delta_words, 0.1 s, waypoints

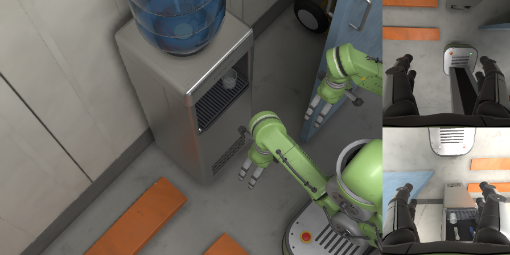R 278 1517 683, 0 100 0, -69 0 -73, 126, tips 18 -74 147, 18 74 147, -18 74 147, -18 -74 147. L 83 1539 512, 0 100 0, 69 0 73, 126, tips 18 74 147, 18 -74 147, -18 -74 147, -18 74 147. Camera 1813, -7 92 38, 100 8 0

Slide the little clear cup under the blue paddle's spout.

R left 1 down 9 L left 1 down 9
